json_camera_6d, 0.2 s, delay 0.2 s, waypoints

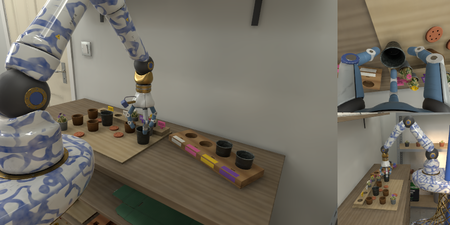R -106 58 889, -5 94 33, -28 -33 90, 70, tips 0 -43 146, 37 22 147, -37 21 146. Base. Camera 435, 5 -94 -33
{"arm": {"position": [-0.106, 0.058, 0.889], "rotation": [-0.959, 0.044, -0.281, -0.280, -0.328, 0.902], "gripper": 0.070, "thumb": [0.000, -0.043, 0.146], "index": [0.037, 0.022, 0.147], "middle": [-0.037, 0.021, 0.146]}, "base": [0.000, 0.000, 0.000]}

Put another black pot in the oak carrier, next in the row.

{"arm": {"position": [-0.106, 0.068, 0.893], "rotation": [-0.959, 0.045, -0.281, -0.279, -0.329, 0.902], "gripper": 0.071, "thumb": [0.000, -0.043, 0.146], "index": [0.038, 0.022, 0.147], "middle": [-0.038, 0.022, 0.146]}, "base": [0.000, 0.000, 0.000]}
